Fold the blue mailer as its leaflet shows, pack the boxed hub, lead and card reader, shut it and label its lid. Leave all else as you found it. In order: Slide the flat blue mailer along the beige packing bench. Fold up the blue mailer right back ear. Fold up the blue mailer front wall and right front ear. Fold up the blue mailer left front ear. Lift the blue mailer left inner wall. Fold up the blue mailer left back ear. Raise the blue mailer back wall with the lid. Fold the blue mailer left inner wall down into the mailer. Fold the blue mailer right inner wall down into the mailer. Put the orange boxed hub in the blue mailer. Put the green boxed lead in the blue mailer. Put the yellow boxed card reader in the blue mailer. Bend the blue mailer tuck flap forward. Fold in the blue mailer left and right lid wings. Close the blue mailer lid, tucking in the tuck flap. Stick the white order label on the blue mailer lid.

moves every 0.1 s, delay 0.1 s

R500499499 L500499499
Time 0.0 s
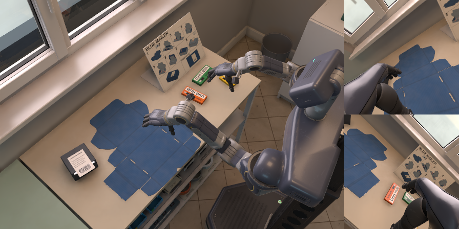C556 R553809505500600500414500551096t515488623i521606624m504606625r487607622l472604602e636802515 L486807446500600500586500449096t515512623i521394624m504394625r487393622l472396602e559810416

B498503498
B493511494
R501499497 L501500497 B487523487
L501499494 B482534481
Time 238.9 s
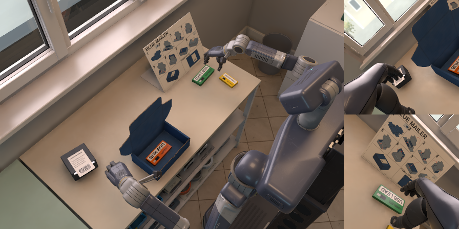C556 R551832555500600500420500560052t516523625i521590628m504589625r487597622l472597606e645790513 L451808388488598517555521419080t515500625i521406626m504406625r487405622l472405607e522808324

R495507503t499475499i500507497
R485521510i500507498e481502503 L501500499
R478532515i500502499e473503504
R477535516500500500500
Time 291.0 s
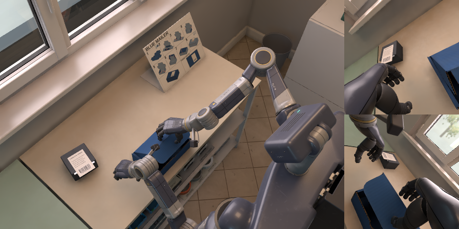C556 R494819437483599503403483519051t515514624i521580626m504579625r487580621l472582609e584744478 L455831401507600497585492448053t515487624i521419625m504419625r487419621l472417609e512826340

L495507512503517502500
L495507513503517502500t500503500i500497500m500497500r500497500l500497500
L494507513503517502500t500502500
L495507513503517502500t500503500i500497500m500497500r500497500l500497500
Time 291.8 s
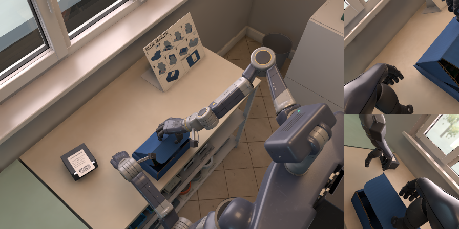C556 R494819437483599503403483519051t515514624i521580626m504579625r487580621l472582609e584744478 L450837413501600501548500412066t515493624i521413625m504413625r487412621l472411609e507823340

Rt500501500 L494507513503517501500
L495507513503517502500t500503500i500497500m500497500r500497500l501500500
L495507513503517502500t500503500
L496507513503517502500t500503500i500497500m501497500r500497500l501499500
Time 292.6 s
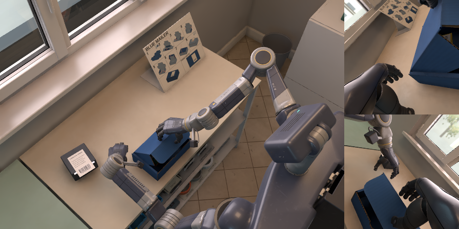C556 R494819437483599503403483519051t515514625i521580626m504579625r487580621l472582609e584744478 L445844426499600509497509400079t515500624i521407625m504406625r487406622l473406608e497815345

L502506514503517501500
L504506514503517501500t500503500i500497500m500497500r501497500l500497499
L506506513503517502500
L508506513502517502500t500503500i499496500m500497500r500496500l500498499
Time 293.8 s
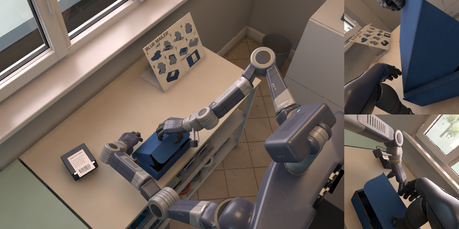C556 R494819437483599503403483519051t515514624i521580626m504579625r487580621l472582609e584744478 L454852443501599516451514414096t514509624i521398625m504398626r487397622l472398604e492802361

L505499498
R502501499500500501500 L509499498501500500500
R505505499502501507500t500501501 L511499498
R508509499504503514500 L510499498
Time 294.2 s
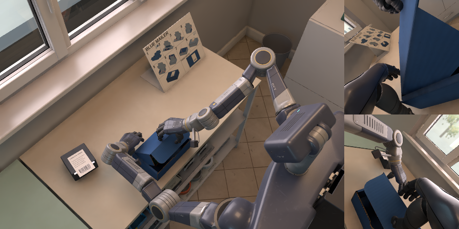C556 R494819437481598504404481519051t515514624i521580626m504579625r487580621l472582609e584744479 L456852443501599517451515414096t514509624i521398625m504398626r487397622l472398604e493804359

R508515499504503517500 L507500498
R506519500503502517500e518556505 Lt501500500
R502521501503501515500e515550500
R498523503503501511500e511542497
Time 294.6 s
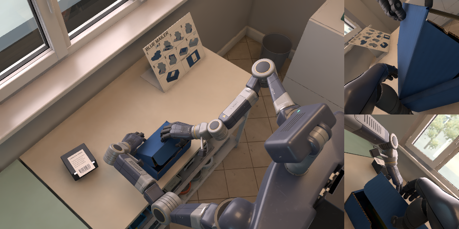C556 R496825437459591509412458521051t516514625i521580626m504579625r487580621l472582609e591764482 L458852442501599517451515414096t514509624i521398625m504398626r487397622l472398604e494807358

R497524503502500506500t499500500i500499499e508533495 Lt501499501
R499524501501500503500e505525495
R500520500500500500500e500514496
R500515500499500498500t499502500i500499500e496506497 Lt502497501i501499500
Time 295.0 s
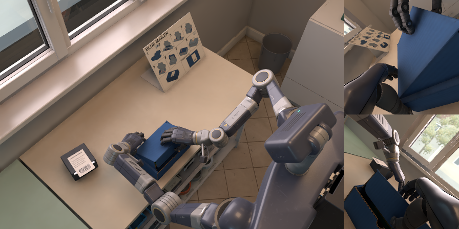C556 R495835437452587511415451520053t516512625i521580625m504579625r487580621l472582609e595778481 L458851442501599517451515414096t514511623i521398625m504398626r487397622l472398604e494806358

R500509500e497502499
R501504500500500499500t500506500i500497501m500498500r500494500l500494500e498501499 Lt502496502
Rt500510499i500496500 Li501501501
Rm500497499l500496500
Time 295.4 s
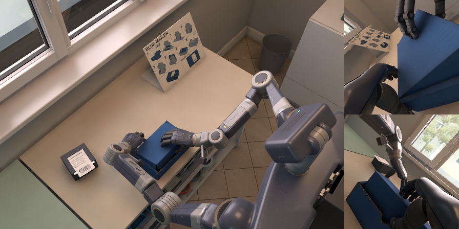C556 R496837437454588511414452520055t516510625i521581625m504580626r487577621l472578609e594780480 L458851442501599517451515414096t516508624i521397625m504398626r487397622l472398604e494807358

R500502501500500499500t499507499i500497500r500499500 Li500502501
R500502501500500497500t500501500i500499500m500499500r500501500l500501500
R501503501499500494500t500499500i500500501m500500501r500502500
R501503501499500493500t499498500i500501500m500502500r500503500l500503500 Lt500501500i501501500
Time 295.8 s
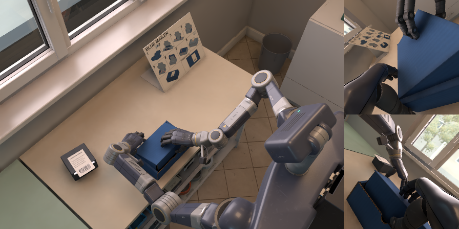C556 R496837437457590510413456521056t518510624i521582625m504581626r487576621l473577609e593777480 L458851443501599517451515414094t516507625i520397625m504398626r487397622l472398604e494807358

R501503501499500493500m500500501r500502500l500502500
R501503502499500493500t498500500i500501500m500501500r500502500l500502500
R502503501499500493500t498497500i500504500m500504500r500505500l500505500
R506506497t498492500i500510500m500511499r500514500l500514499
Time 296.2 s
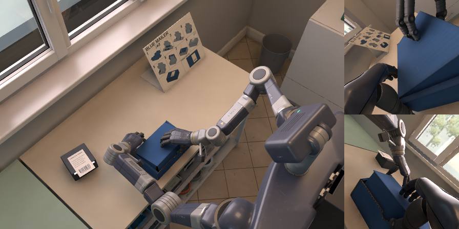C556 R497838437465593508409464521062t517507624i521584625m504584626r487579621l473581609e590772481 L458852442501599517451515414096t515509624i521399625m504398626r487397622l472398604e494807358

R510510494t498496500i500506500m500507499r500509500l500509499
R511512493t499496500i500508500m500508499r500509500l500507499
R509511493499500499500t499499500m500502500l500503499 Lt500499500
R506510494t500499500l500503499e499506498 Li501501500
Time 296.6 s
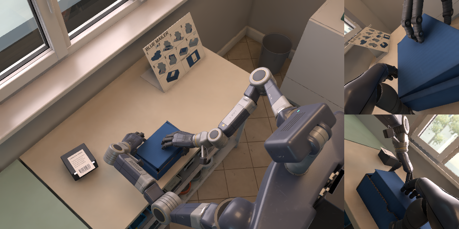C556 R500842436466594508409465522080t515501624i521596625m504596625r487592622l472593608e592776480 L458852443501599517451515414096t516509624i521398625m504398626r487397622l472398604e494807358

R504510495e497504498 Li500500501
R503509496i500498501m500496501 Lt499498501
R503508496i500497501 Lt500498501
R502506497i500496501m501494501
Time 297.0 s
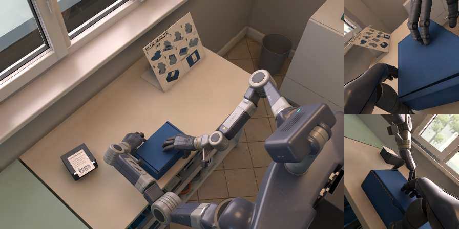C556 R501845434466594508409465522080t515501624i521596625m503596625r487593622l472594607e592778480 L458852442501599517451515414095t515508624i521398625m504398626r487397622l472398604e494807358

R501501499i500497500m501494500 L499498498t500499500i500499500
R501492499i500497500m501493500 L490494492
R501483499m500493500 L481490486t500501500
R501477499m500499500 L477488483
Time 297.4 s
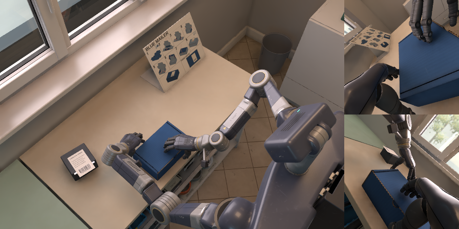C556 R502844434467594508409466522075t515501624i521592626m504590625r487593622l472594607e592778480 L455850440501599517451515414094t515507625i521397625m504398626r487397622l472398604e493806358

R501478499m500502500e497481503 L478488484
R501486499m500503500 L487492489
hold
R500499500 L501499499
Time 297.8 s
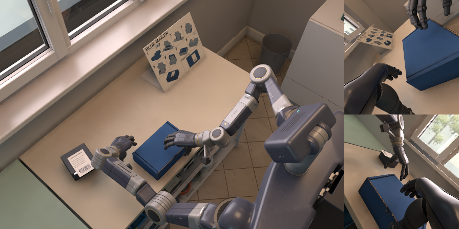C556 R502836434467594507408466522075t515501624i521592626m504592625r487593622l472594607e591771481 L448847435501599517451515414096t515508624i521397625m504398626r487397622l472398604e489802356

hold
R502498501t500503500i500498500m500498500r500497500l500498501 L501497498t500498500i500502500m500503500r500503500l500501501
R507488506t500510501i500497500m500497500 L499485489502498500500t500495501i499501500m500501500l500502501e498506488
R513477511t500503500i500499500r500497500l500495502 L498473479504494500500t500483503i499507502m500504500r500505500l501504502e501515476
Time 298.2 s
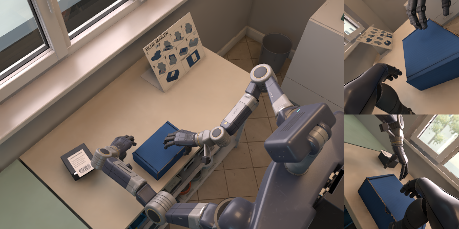C556 R503835435467594507408466522070t515505625i521590626m504590625r487590622l472593608e593769482 L447844433501598518452516414091t515506625i521399626m504400626r488400622l472400605e489803354

R517472514t500502500i500497500m500496500r500496500 L498467473506490501500t500498500i500504500m500500499
R518473515t500507500i500496500r500495500l500495501 L498468472508486501500t500490501i500507501m500503500r500504500l500502501
R520478518t500501500i500499500m500497500r500497500l500498500 L497471471509485501500t500506498i500497499m500503500r500503500l500502501
R521481520500500501500t500502500i500497500m500495500r500495500l500497500e532474500 L496473470509485500500t500502498i500501497m500506500r500505500l500504502
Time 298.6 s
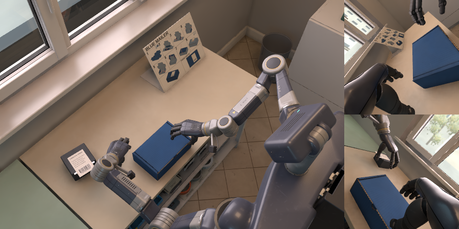C556 R510823442467594508409466522061t515510625i521587626m504586625r487586622l473587610e605758485 L446830422495596529469526408077t515497626i521408628m504403625r488404622l472404606e495814342

R522484521t500501500i500496500m500495500l500497500 L496477467509485500500t500503498i500500497m500505500r500504500
R523486521i500493500m500495500r500495500l500496500 L496482464509484501500t500498499i500504498m500505500r500505500l500504502
R524488522500501500500t500503500i500496500m500495500r500496500l500496500 L495486462509484501500t500495500i500502499m500505500r500504500l500503501
R525489523t500506500i500496500m500495500r500495500l500497500 L495489461510485501500t500490501i500504501m500503500r500505500l500505501
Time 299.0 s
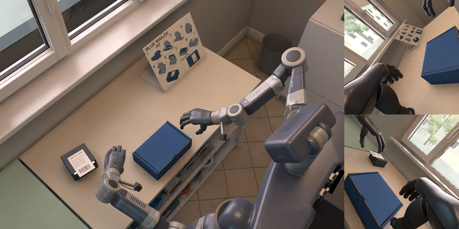C556 R520817452466594508409465522054t515511625i521581626m504580625r487580622l473582610e622748483 L443822407485591539491538408073t515498624i521410625m504409625r488410622l473410609e504823333

R525490523t500503500i500495500m500495500r500495500l500497500 L495493460510485501500t501476499i500512500m500506500r500504500
R525491523t500504500i500495500m500495500r500495500l500497500e538488485 L495495460509485501500t500495500i500505500r500505500l500502500
R524492523t500504500i500494500m500496500r500496500l500497500e538491484 L495496460509485501500t499502500i500503500m500505500l499499499
R523492522500500501500t500504500l500497500e534493483 L495497463508486501500t499507500m500503500l499499499
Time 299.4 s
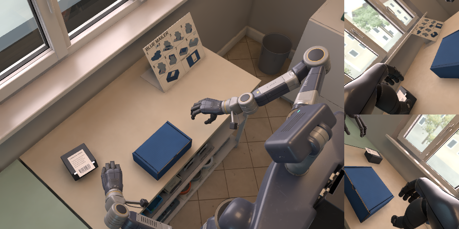C556 R531813463466594508409465522043t515517625i521575626m504574625r487574622l473578609e640742477 L440819390473584548511552415055t515486625i521417626m504415625r488416622l474417611e517829329

R514495514t500503499i500497499l500496500e521499489 L497499477505492501500r500501500l499498498
R505498504t500511498i500494499m500497499e510507497 L499500492
R501500501t500504500i500497500m500497500r500497500e504510499 L499500497500499500500t500497500i500503500m500503500r500503500l499496498
R509497508t500503500i500499500m500499500l500497500e512498493 L498499485503494500500t500492500m500502500l500501499
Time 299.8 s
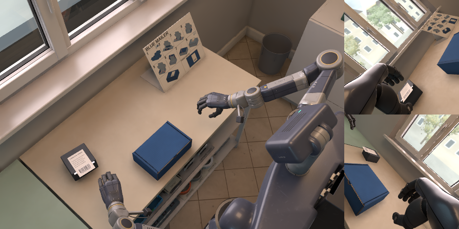C556 R534812467465593508409464522030t515525624i521569625m504571625r487572622l473575609e646743474 L439818384469581549517556419056t515488624i521418626m504418625r488417622l472415609e521830328

R519493516t501512497i500493498m500496499e519488484 L497498470507489500500t500498500i500501500m500502500
R516493512t499500500i501500500m500499500e516494488 L498497475506491501500t500491499i500505499m500503499l500503500
R506497504t499497501i500502501e509507496 L500499489t500502500i500501500m500501500
R500500501e506516500 Lt500503500
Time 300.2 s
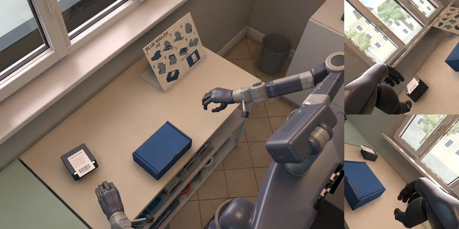C556 R540810471465593508409464522024t515529623i521567625m504569625r487570622l473572609e653741469 L438818375462577551525561425045t515481624i521422625m504421625r488419622l473418609e527832327

Re505518500
R501500500t500502500i500497500m500498500r500497500l499498500e506518499 L500499499500499500500t500499500i500502500m500502500r500503500l500503500
R510496506t501506499i500497499m500499500l499497500e509499492 L499498486503495500500t500495500i500503500m500501500
R519493515t500502500i500498500m500499500r500498500l500499500e509472486 L497497469507489501500t500499500m500501500r500502500
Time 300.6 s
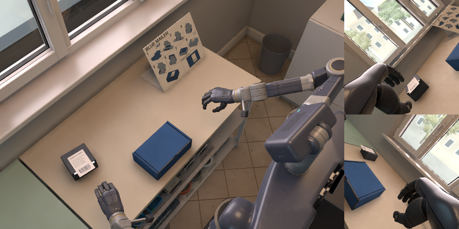C556 R541810473465594508409465522025t515527624i521567625m504568625r487568622l472570609e657747468 L438818373461577551528562427047t515483624i521423626m504421625r488421622l472420609e528832327

R516494514501501500500t501506499i500497500m500499500r500499500l500499500e503471489 L496497460509485501500t500496500i500503500m500501500r500504500l500503500
R507497505t500499500i500500501e500487496 L495497459510484501500t501484497i500509498m500505499r500506500l500506500
Rt500498500e499498500 L494498460509485501500t500496500i500505500m500505500
Ri500501500 L494498461509485501500t500498500i500504500m500504500r500505500l500505500
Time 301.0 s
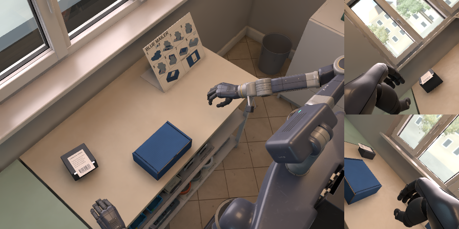C556 R545808477465593509409464523023t515529624i521566626m504567625r487567622l472570610e658739464 L435816355448569550541572444031t516473623i520430625m504425625r488427622l472426609e537833328

L495497461509484502500m500504501r500504500
L495497461509485502500t500500501m500504500l500502500
L497498474506490501500t500499500i500501500m500501500
L499500490t501489498i500507499m500502499
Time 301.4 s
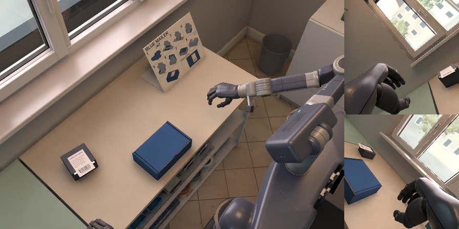C556 R545808477466593509409464523025t515527624i521566626m504567625r487567622l472570610e658739465 L433815341437562547549579463030t515475624i520431625m504429625r488431622l472428609e542834329

L500500498t500498500i500501500m500501500
L500500500500500500500t500502500m500502500
Lt499506501
Re502507500
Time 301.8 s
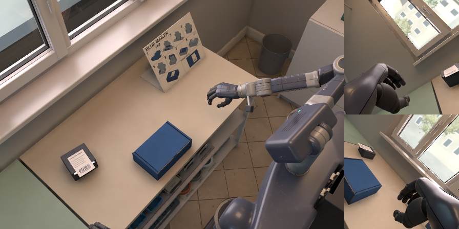C556 R545808477466593509409464523025t515527624i521566626m504567625r487567622l472570610e658739465 L432815340436562546550579463027t515473624i520433625m504431625r488431622l472429609e542834329

Re507517499 L501499499
Re508525499
Re510531498
Re509536497
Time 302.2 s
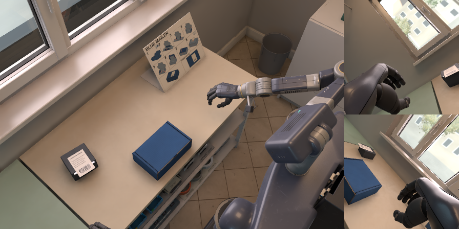C556 R545808477466593509409464523025t515527624i521566626m504567625r487567622l472570610e660746464 L432815340436562546549579463029t515475624i520432625m504431625r488431622l472429609e542834329

Re508543495
Re505546494
Re502546493
Re500547491
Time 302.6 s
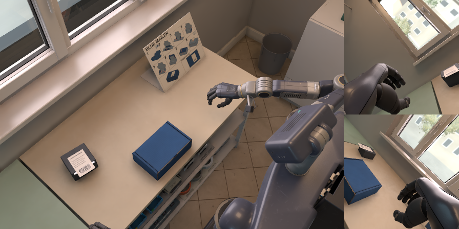C556 R545808477466593509409464523025t515527624i521566626m504567625r487567622l472570610e664768461 L433815340436562546550579463029t515475624i520432625m504431625r488431622l472429609e542834329

Re495549490
Re491548489
Re488547488
Re484545487
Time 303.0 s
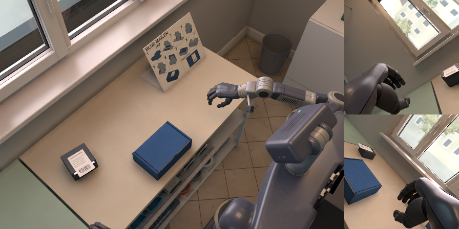C556 R545808477465593509409464523025t515527624i521566626m504567625r487567622l472570610e662784458 L433815340436562546550579463029t515475624i520432625m504431625r488431622l472429609e542834329

R500499499e481543486
Re478540485
Re475538485
R500500499500500500500e481527489
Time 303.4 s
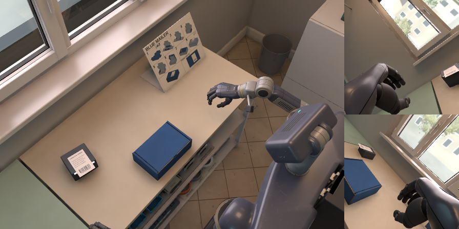C556 R545808477465593509409464523025t515527624i521566626m504567625r487567622l472570610e652808449 L432815340436562546550579463029t515475624i520432625m504431625r488431622l472429609e542834329

Re491511496
hold
hold
hold
B505501493
